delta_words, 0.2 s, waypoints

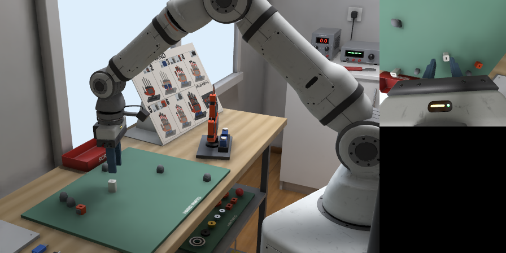R -197 518 1065, 1 100 0, -13 0 -99, 35. Base. Camera 600, 0 36 93, 100 0 0

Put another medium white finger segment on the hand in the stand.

R left 7 down 14 near 7 tipleft 1 B500500500
